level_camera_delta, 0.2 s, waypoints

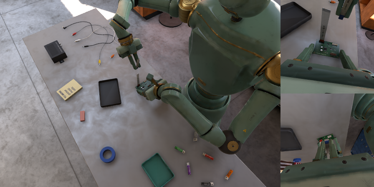R -33 686 570, 33 84 -43, 84 -5 54, 12. L 11 748 488, -47 65 60, 78 0 63, 79. Camera 1614, -2 86 51, 100 2 0

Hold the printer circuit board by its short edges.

R515510488488491497496 L500502502501500499494
